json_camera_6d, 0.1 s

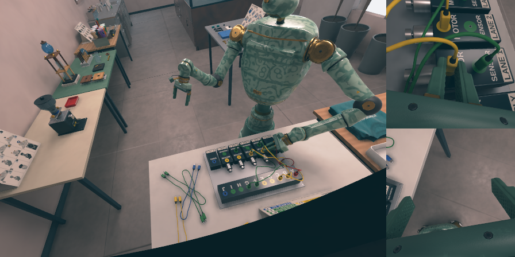R -81 -183 1108, -18 85 49, -69 -47 55, 110. L 445 126 1061, -68 46 57, 7 -74 67, 14. Base. Camera 985, -13 -67 -73
{"right": {"position": [-0.081, -0.183, 1.108], "rotation": [-0.697, 0.241, -0.675, -0.693, -0.469, 0.548], "gripper": 0.110}, "left": {"position": [0.445, 0.126, 1.061], "rotation": [-0.731, -0.494, -0.471, 0.067, -0.738, 0.671], "gripper": 0.014}, "base": [0.000, 0.000, 0.000]}

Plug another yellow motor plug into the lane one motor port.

{"right": {"position": [-0.082, -0.182, 1.107], "rotation": [-0.698, 0.242, -0.674, -0.693, -0.469, 0.548], "gripper": 0.110}, "left": {"position": [0.446, 0.131, 1.066], "rotation": [-0.736, -0.490, -0.467, 0.066, -0.738, 0.672], "gripper": 0.000}, "base": [0.000, 0.000, 0.000]}
